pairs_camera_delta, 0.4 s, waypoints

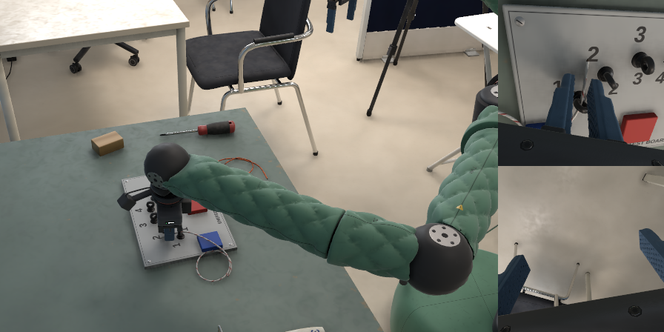R 273 -430 1800, -3 80 60, -60 47 -65, 110. L -169 138 1279, -9 66 74, -14 -75 65, 15. Camera 1724, 4 -80 -60

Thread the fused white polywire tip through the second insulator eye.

R: position x=-1 y=+0 z=+0 rotation rx=+0.0 ry=-0.1 rz=+0.0 | L: position x=-4 y=+5 z=+9 rotation rx=-9.1 ry=+6.1 rz=-12.5
